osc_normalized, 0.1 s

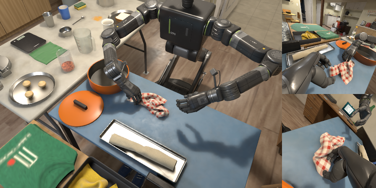R 554 -45 775, 1 0 -100, -17 99 0, 35, tips 15 21 124, 21 72 125, 4 71 125, -13 73 121, -27 75 109. L 519 225 912, -24 -68 -69, -94 34 0, 36, tips 15 -21 125, 21 -72 125, 4 -73 125, -12 -73 121, -28 -75 109. Base. Camera 1166 395 1691, -55 -35 -76, -54 84 0

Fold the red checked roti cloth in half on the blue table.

[0.000, 0.000, -0.004, 0.000, 0.000, 0.000, 0.26, 0.000, 0.000, 0.000, 0.000, 0.000, 0.000, 0.000, 0.000, 0.000, 0.000, 0.000, 0.000, 0.000, 0.000, 0.000, 0.000, 0.000, 0.000, 0.000, 0.000, 0.000, 0.25, 0.000, 0.000, 0.000, 0.000, 0.000, 0.000, 0.000, 0.000, 0.000, 0.000, 0.000, 0.000, 0.000, 0.000, 0.000, 0.000, 0.000, 0.000]
